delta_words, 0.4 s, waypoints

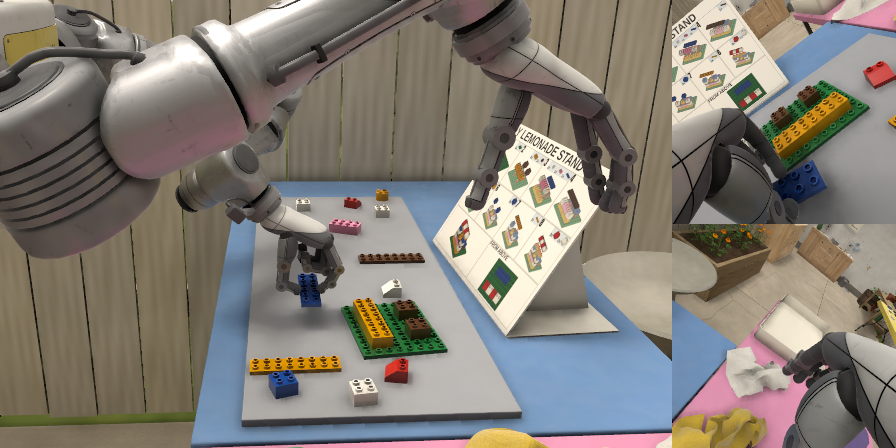R 192 187 616, 0 100 0, 100 0 8, 104, tips 9 -10 133, 25 112 135, 7 113 135, -11 113 131. L -32 479 1015, 6 100 -1, -99 6 -12, 13, tips 16 -30 122, 18 -70 124, 7 -48 71, -11 -46 63. Base. Camera 538, 1 34 94, 100 -2 0

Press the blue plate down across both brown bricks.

R down 1 L right 78 up 18 near 20 tipnear 4 ccw 2 tipright 1 close 13t501491498i501509497m500500497r500499497 B500500500
